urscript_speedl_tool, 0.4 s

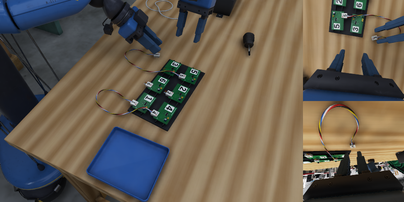R 9 462 572, 70 71 -11, 16 0 99, 23. L 110 442 598, -16 95 -27, -84 1 54, 50. Camera 506, -1 79 61, 100 1 0

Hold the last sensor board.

speedl(in_tool([0.002, 0.005, -0.002, -0.01, 0.00, -0.01]), a=5) # right
rq_move(193) # right
speedl(in_tool([0.001, -0.003, 0.001, -0.01, 0.04, -0.06]), a=5) # left
rq_move(119) # left
